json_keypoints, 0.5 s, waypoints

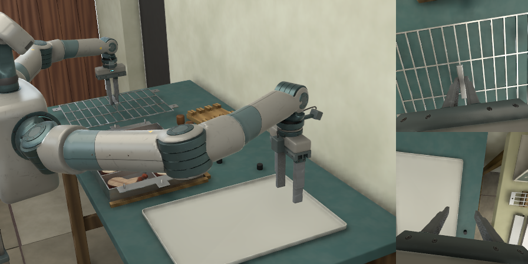R 592 -568 199, 0 0 -100, -20 -98 0, 78. L 640 678 75, -1 0 -100, -99 14 1, 17. Base. Camera -249 -1512 929, 47 78 -40, 84 -54 -5
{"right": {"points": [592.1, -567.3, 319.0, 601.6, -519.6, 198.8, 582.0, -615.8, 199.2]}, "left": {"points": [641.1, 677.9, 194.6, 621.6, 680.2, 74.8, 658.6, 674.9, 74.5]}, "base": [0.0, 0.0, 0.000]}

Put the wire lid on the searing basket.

{"right": {"points": [591.6, -568.1, 318.8, 601.1, -520.3, 198.6, 581.5, -616.5, 198.9]}, "left": {"points": [608.0, 561.6, 252.4, 598.9, 565.9, 132.4, 616.5, 556.3, 132.4]}, "base": [0.1, 0.1, 0.000]}
